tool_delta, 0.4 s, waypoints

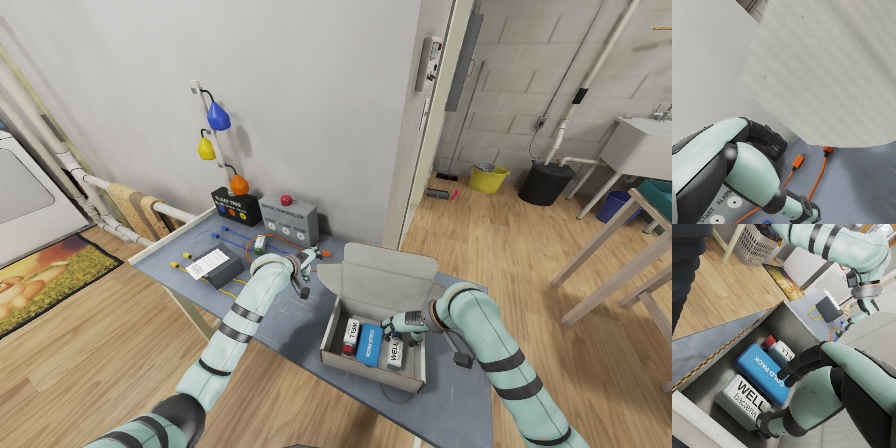R 150 560 249, 0 100 1, -95 0 32, 42, tips 13 12 105, 17 67 106, 3 67 105. L -73 534 452, 15 94 30, -42 34 -84, 68, tips 12 1 105, 18 -79 106, 4 -80 105. Base. Camera 645, -1 62 78, 100 1 0

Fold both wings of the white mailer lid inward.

R498456459495496525526t500487500i500513500m500513500 L500500500500500500499t500500500i500500500m500500500
